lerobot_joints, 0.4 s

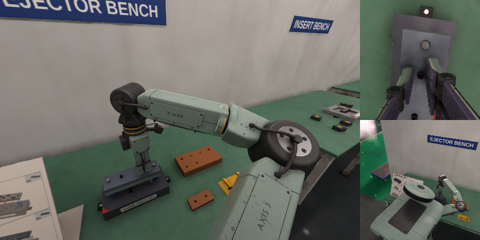R joints 64 112 -67 118 -60 98 134, 599 10 126, 0 0 -100, -96 -29 0, 17. Torso joints 590. Base. Camera 243 -25 495, 84 -24 -49, -27 -96 0
{"j1.pos": 64.3, "j2.pos": 111.6, "j3.pos": -67.3, "j4.pos": 118.2, "j5.pos": -60.0, "j6.pos": 98.2, "j7.pos": 133.5, "grip.pos": 14, "t1.pos": 589.6, "forward.pos": 0.0, "left.pos": 0.0, "turn_left.pos": 0.0}

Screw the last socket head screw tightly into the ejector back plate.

{"j1.pos": 61.4, "j2.pos": 105.9, "j3.pos": -64.4, "j4.pos": 118.3, "j5.pos": -63.1, "j6.pos": 103.6, "j7.pos": 86.0, "grip.pos": 14, "t1.pos": 590.0, "forward.pos": 0.1, "left.pos": 0.1, "turn_left.pos": 0.0}
